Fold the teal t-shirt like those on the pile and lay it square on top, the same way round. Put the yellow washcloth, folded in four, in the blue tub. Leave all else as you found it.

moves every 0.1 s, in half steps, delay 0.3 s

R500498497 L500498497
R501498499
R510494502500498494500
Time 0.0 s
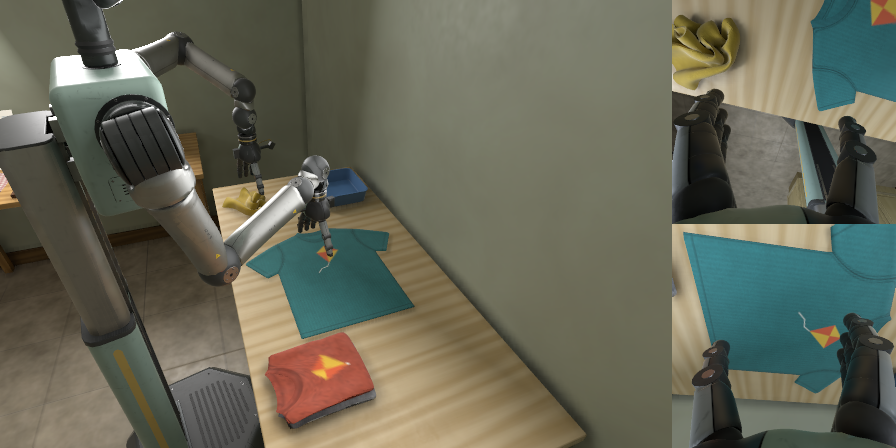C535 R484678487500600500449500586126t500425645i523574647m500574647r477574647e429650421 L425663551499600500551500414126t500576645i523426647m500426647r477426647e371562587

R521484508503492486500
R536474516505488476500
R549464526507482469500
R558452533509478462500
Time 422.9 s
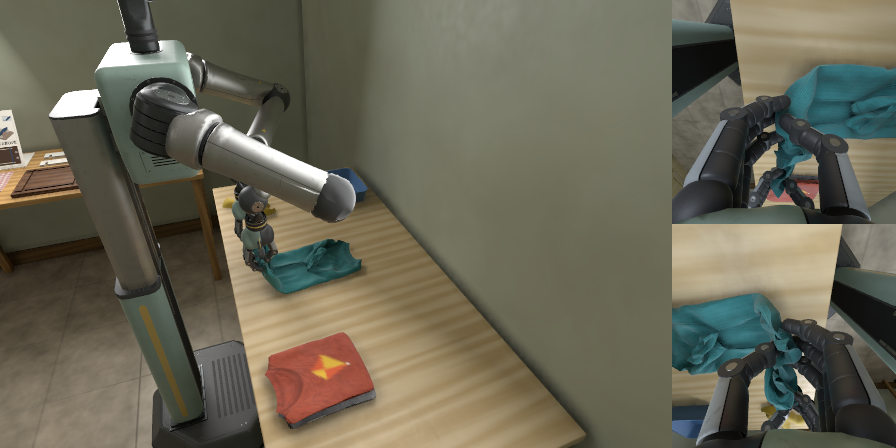C535 R445688473497600508406500465002t500493643i523507645m500513647r477504644e496598416 L432688505503600492594500535000t500503641i523498644m500485648r477497644e447596578

R557482526e507468490 L557482526500502503500
R560484526499500501500 L560486526
R558488525499500501500 L560488526499500501500
R558490528500500503500 L558490528499500501500
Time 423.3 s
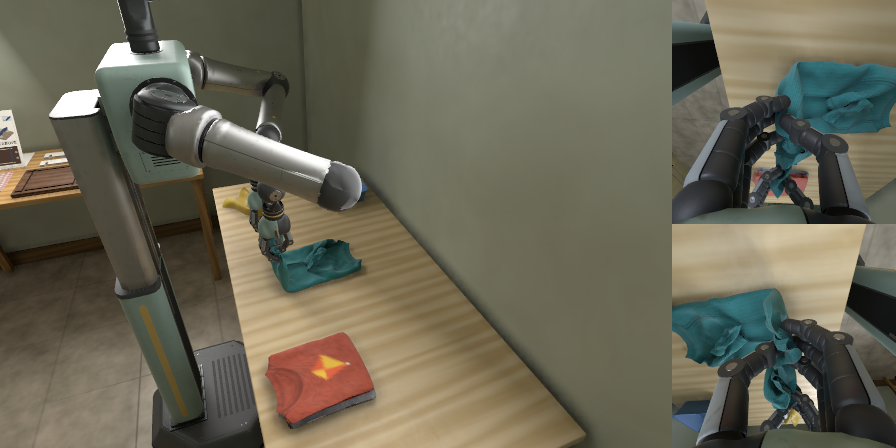C535 R457684479496600508406499465002t500493643i523507645m500513647r477504644e498591414 L445684510502600491594502534000t500503641i523498644m500485648r477497644e446589585

R558494528 L558494528
R558498525499500501500 L557500526499500501500
R558506525 L558506525
R557514526500500503500 L557514526500500503500
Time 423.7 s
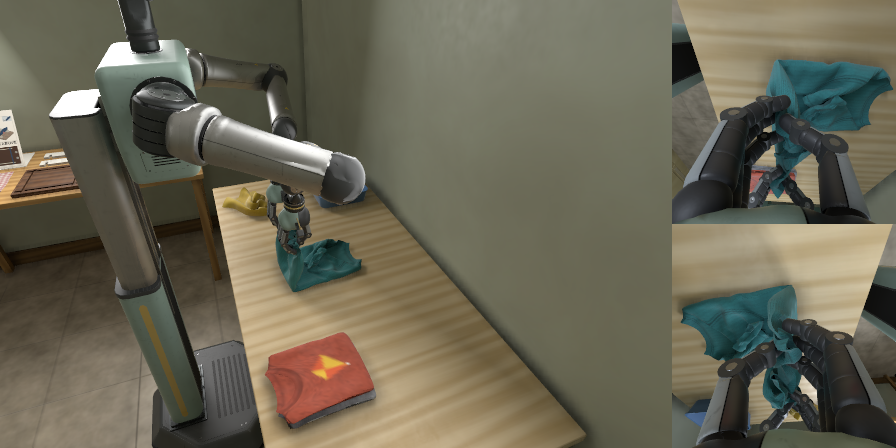C535 R470682485494600508406497465002t500493643i523507645m500513647r477504644e499587415 L458682516500600490594503534000t500503641i523498644m500485648r477497644e444585589

R556520525 L557520526
R554524523 L556524525
R554526523499498501500 L553526525499500501500
R553526525 L550528525500500503500
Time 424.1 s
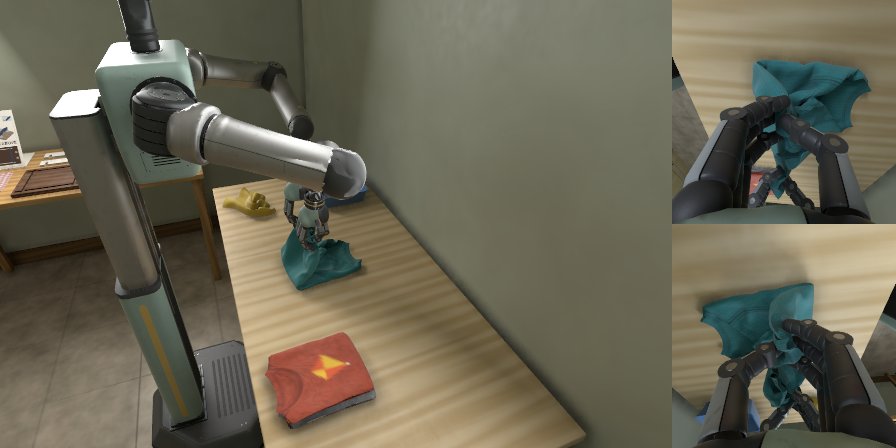C535 R483685490492599507406495465002t500493643i523507645m500513647r477504644e500587418 L471685521498599490594506534000t500503641i523498644m500485648r477497644e444584589

R551528523500500503500 L550530525500500503500e515502478
R547532522 L550532522e517508474
R546536520499500501500e498508545 L547534522499500501500e515512472
R542536519499500501500 L540536517e514516471
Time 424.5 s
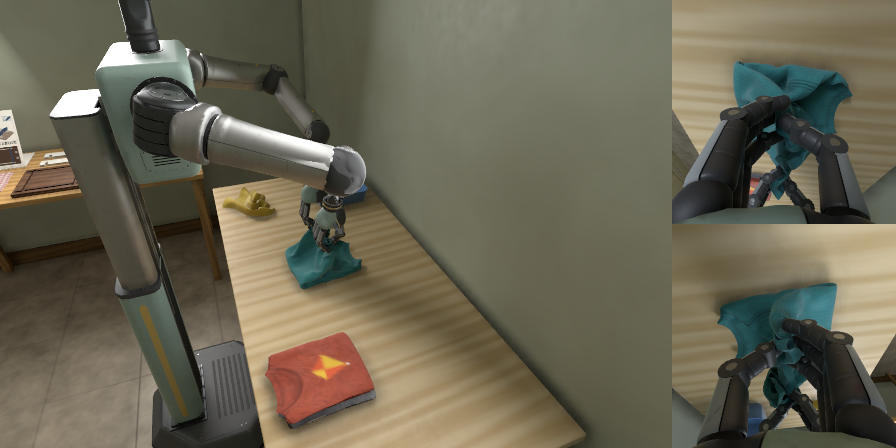C535 R495691495490599506407492465002t500493643i523507645m500513647r477504644e500589424 L482692526495599489594508534000t500503641i523498644m500485648r477497644e446586586

R536532516 L535534517500500500500e513520469
R526528511500500500500 L526528514500500500500
R518520508 L518518511500500500500
R508510503500500500500 L507508505
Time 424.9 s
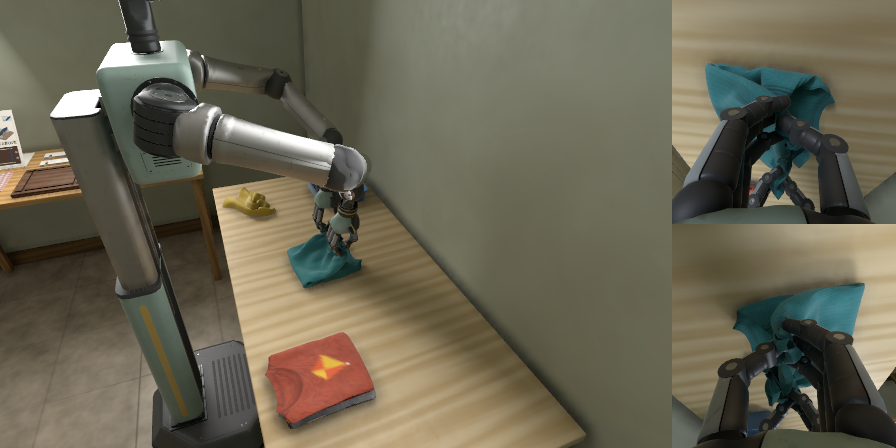C535 R505699499488599505407491465002t500493643i523507645m500513647r477504644e499591432 L492699530494599488594510534000t500503641i523498644m500485648r477497644e449589580

hold
hold
L497498500500500500500
hold
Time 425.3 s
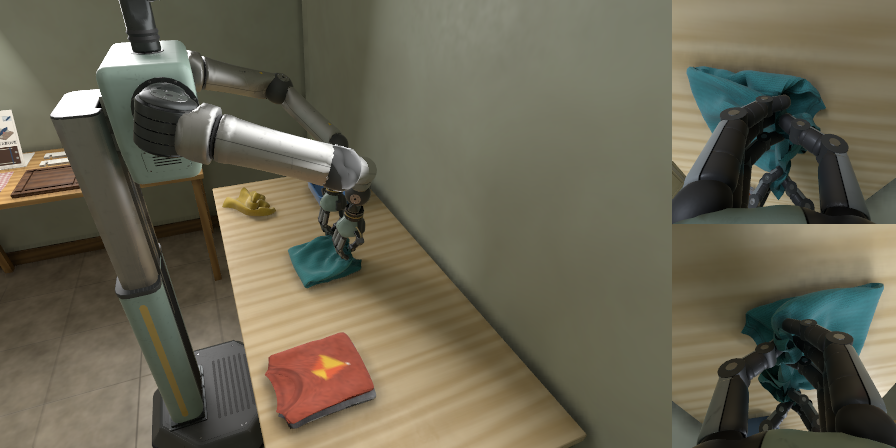C535 R507702501487599505407490465002t500493643i523507645m500513647r477504644e498593435 L495702532493599488594510533000t500503641i523498644m500485648r477497644e449591578

hold
hold
hold
hold
hold
